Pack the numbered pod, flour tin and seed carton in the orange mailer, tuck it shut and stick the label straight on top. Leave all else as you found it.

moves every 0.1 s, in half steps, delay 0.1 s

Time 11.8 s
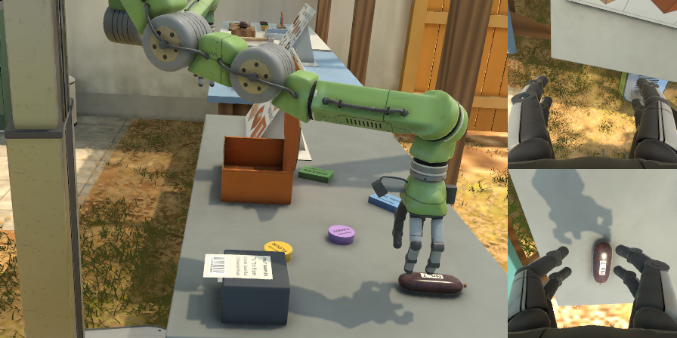C522 R579628478500600500500500600069t518457647i518542647m482542647r482457646e507556504 L464610732500600500520500402126t518574647i518426647m482426647r482574647e439567662

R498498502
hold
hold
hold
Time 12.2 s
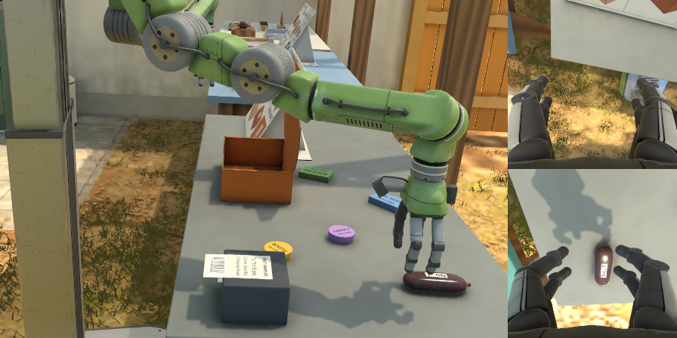C522 R580628478500600500500500600069t518457647i518542647m482542647r482457646e507556504 L464610732500600500520500402126t518574647i518426647m482426647r482574647e439567662

B499496504
B496485515
B492470530
B490458542
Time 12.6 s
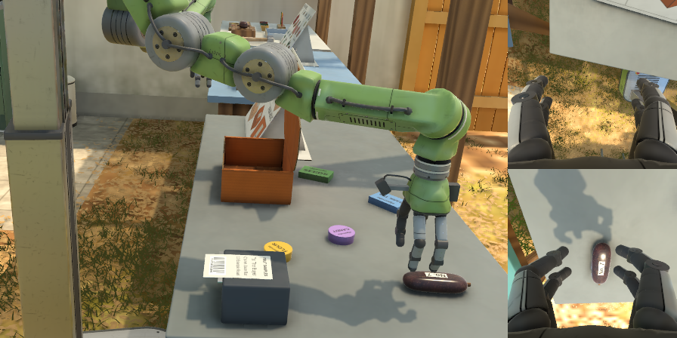C522 R583628481500600500496500600069t518457647i518542647m482542647r482457646e510556502 L457611729500600499524499403126t518574647i518426647m482426647r482574647e434566656

B489452547
B490455545
B491464536
B495479522
